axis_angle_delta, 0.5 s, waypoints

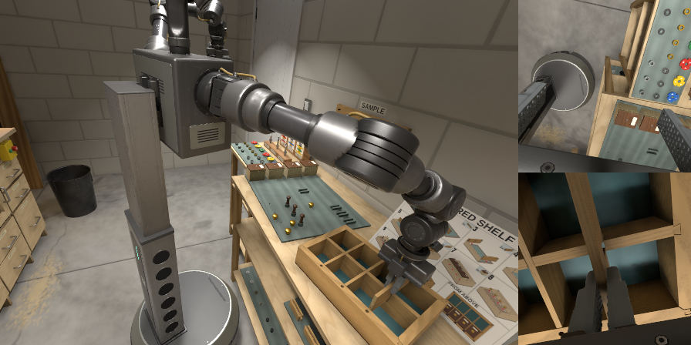R 292 -720 981, 0 0 -100, -13 -99 0, 7. L 423 402 1372, 0 0 -100, 94 -33 0, 110. Base. Camera -287 -786 1519, 59 66 -47, 77 -64 8

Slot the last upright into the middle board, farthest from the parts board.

right position: 0.0 0.0 -1.3; gripper: 0.0
left position: 0.0 0.0 0.0
